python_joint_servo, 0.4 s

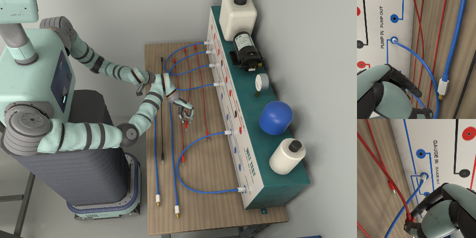R joints 61 0 -55 63 46 -137 101, 530 -26 107, -4 -61 -79, 99 -14 5, 0, tips 13 31 103, 13 51 105, 6 37 53. L joints 13 24 -29 117 11 -110 49, 437 256 67, 10 61 -79, -99 11 -5, 12, tips 13 -22 105, 13 -57 105, 6 -37 62. Torso joints 293. Base. Camera 445 -631 1011, 5 57 -82, 100 -8 0
right.servo_j([1.072, -0.003, -0.952, 1.105, 0.807, -2.391, 1.770])
right.gripper.move(0.000)
right.move_thumb(0.013, 0.031, 0.103)
right.move_index(0.013, 0.051, 0.105)
right.move_middle(0.006, 0.037, 0.053)
left.servo_j([0.221, 0.413, -0.511, 2.047, 0.196, -1.912, 0.861])
left.gripper.move(0.012)
left.move_thumb(0.013, -0.022, 0.105)
left.move_index(0.013, -0.057, 0.105)
left.move_middle(0.006, -0.037, 0.062)
torso.move(0.293)
base.move(0.000, 0.000, 0.000)

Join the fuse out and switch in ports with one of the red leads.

right.servo_j([0.992, 0.084, -0.914, 1.260, 0.805, -2.459, 1.761])
right.move_thumb(0.013, 0.039, 0.101)
right.move_index(0.014, 0.043, 0.102)
left.servo_j([0.222, 0.410, -0.512, 2.048, 0.194, -1.916, 0.862])
